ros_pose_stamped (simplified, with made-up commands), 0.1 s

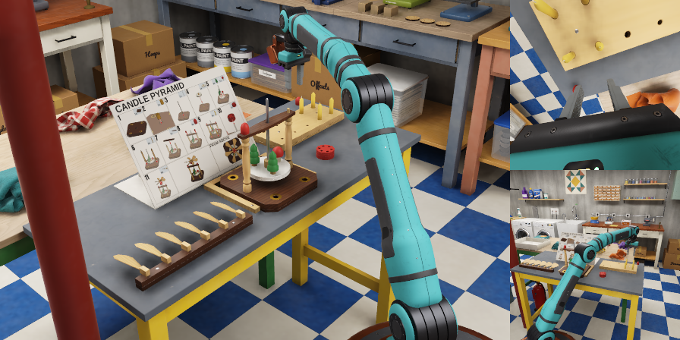R 860 -446 114, 0 0 -100, 10 100 0, 44. Base. Camera -463 1129 904, 61 -63 -48, -73 -68 -3
pose: {position: {x: 0.8596, y: -0.4463, z: 0.1142}, orientation: {x: 0.049, y: 0.999, z: 0.002, w: 0.000}}
gripper: {position: 0.0444}
base: {forward: 0.0000, left: 0.0000, turn_left: 0.000}

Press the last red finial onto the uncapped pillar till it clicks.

pose: {position: {x: 0.8854, y: -0.4935, z: 0.0884}, orientation: {x: 0.023, y: 1.000, z: 0.002, w: -0.001}}
base: {forward: -0.0002, left: -0.0001, turn_left: 0.000}
